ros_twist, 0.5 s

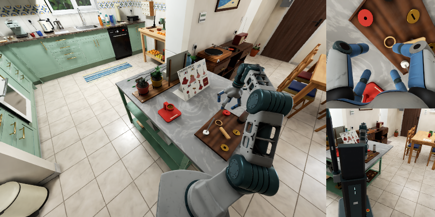R 620 -229 193, 0 1 -100, -76 65 0, 80, tips 0 -49 157, 49 0 157, 0 49 157, -49 0 158. Base. Camera 19 171 752, 67 7 -74, 10 -100 0

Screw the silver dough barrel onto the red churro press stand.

twist: {linear: {x: -0.017, y: -0.238, z: -0.003}, angular: {x: -0.01, y: 0.00, z: -0.29}}
gripper: {position: 0.080}
thumb: {thumb_x: 0.000, thumb_y: 0.000, thumb_z: 0.000}
index: {index_x: 0.000, index_y: 0.000, index_z: 0.000}
middle: {middle_x: 0.000, middle_y: 0.000, middle_z: 0.000}
ring: {ring_x: 0.000, ring_y: 0.000, ring_z: 0.000}
cmd_vel: {linear: {x: 0.000, y: 0.000}, angular: {z: 0.000}}
